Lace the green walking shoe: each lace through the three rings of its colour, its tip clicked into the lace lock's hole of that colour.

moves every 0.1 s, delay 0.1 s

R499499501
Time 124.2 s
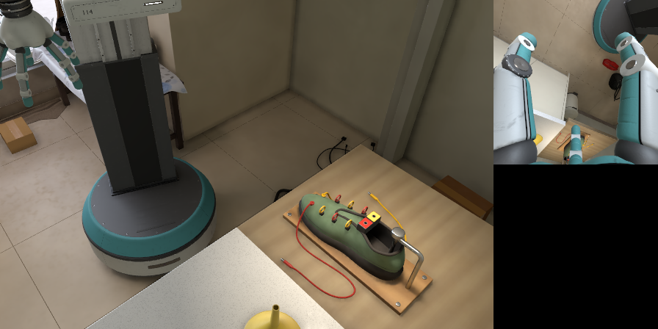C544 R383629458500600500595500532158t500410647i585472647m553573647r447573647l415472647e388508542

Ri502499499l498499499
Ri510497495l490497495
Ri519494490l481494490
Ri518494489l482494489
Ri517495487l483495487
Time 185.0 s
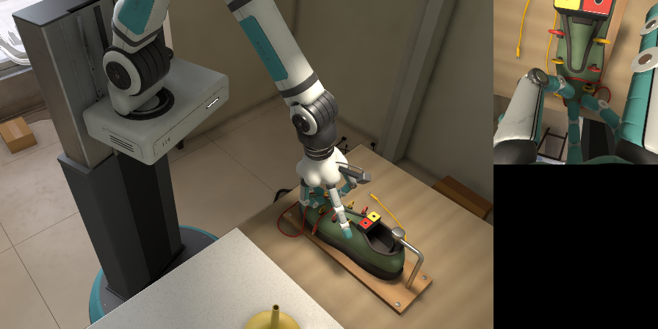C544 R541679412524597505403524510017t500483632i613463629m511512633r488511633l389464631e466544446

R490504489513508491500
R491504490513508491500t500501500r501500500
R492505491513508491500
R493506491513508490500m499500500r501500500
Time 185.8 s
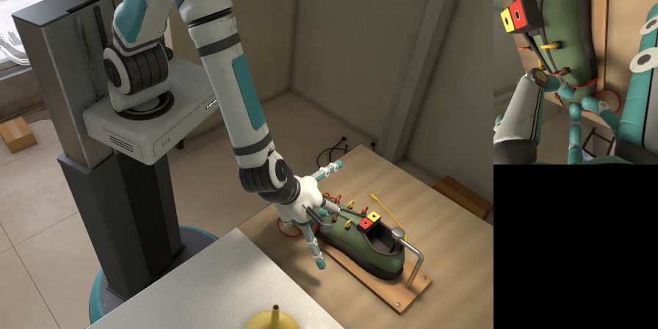C544 R535684405554579531419538544017t500484632i613463629m510513633r490513633l387463629e465549429

R495506500509506494500
R496504500506504496500
hold
hold
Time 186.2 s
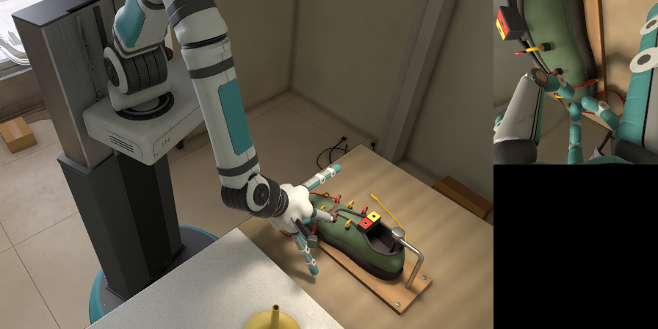C544 R534687405562570535426539555017t500484632i613463629m510513633r490513633l387463629e466553423

hold
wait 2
R500500502
hold
hold
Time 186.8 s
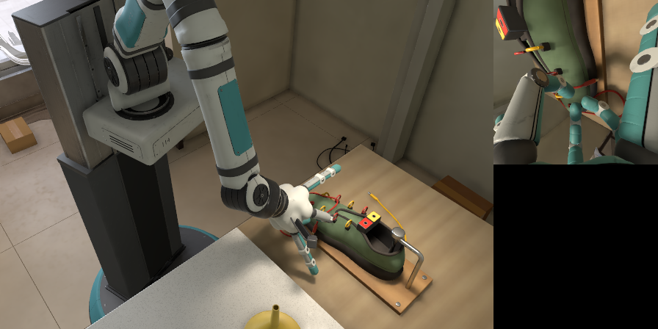C544 R534687405562570535426539554017t500484632i613463629m510513633r490513633l387463629e466553422

hold
R501501500501499499500
R503504500502499498500
R504506500502499498500
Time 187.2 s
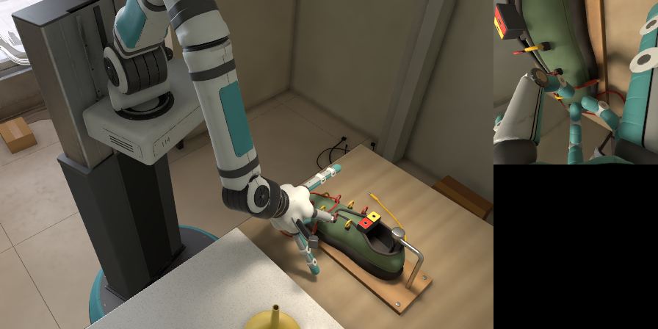C544 R535687405562569536426539554017t500484632i613463629m510513633r490513633l387463629e467554422

R504506501502499499500
R504505502
R504504503
R503502503t500499501
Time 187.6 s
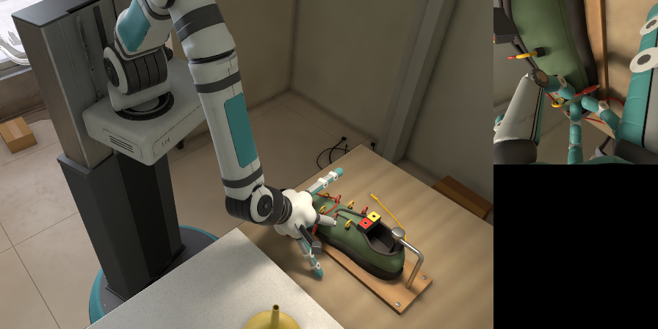C544 R537690406563568538426539555016t500485632i613463629m510513633r490513633l387463629e469557419

R502501503
R502501503
Rt500497503
hold
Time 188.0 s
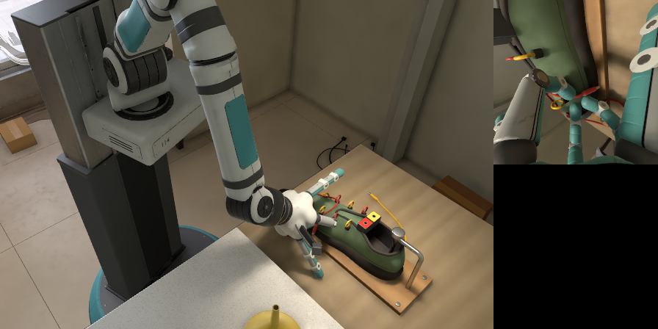C544 R537691406563567538426539555015t500486631i613463629m510513633r490513632l387463629e470557418

hold
R502500503499501498500t500496503
R501500503499502497500r501500501
R501500503498502497500
